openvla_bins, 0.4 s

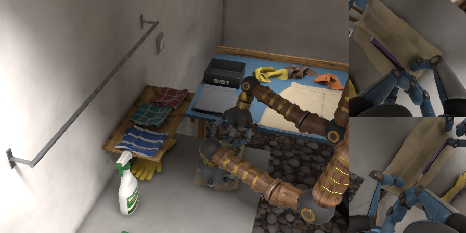R 240 120 1939, -29 89 36, -93 -35 13, 64, tips 0 -24 165, -26 0 109, 0 60 179, 16 0 140. L 171 258 1797, 15 49 86, 95 18 -27, 17, tips 0 21 166, -27 0 110, 0 -15 178, 15 0 140. Base. Camera 2206, -1 -81 -59

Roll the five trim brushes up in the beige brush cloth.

128 128 128 128 128 128 84 128 128 128 128 128 128 128 128 128 128 128 128 128 128 128 128 128 128 35 128 138 130 128 128 128 127 131 128 128 128 128 128 128 128
